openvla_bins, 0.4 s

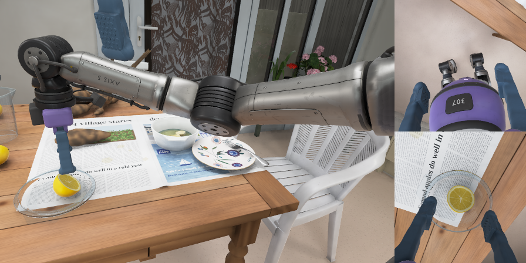R -284 53 541, -8 89 44, 47 42 -77, 71. L -95 -56 179, -9 89 44, 41 -37 83, 100. Camera 414, 9 -89 -44

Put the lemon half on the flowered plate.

126 130 126 128 128 127 182 128 128 128 128 128 128 255
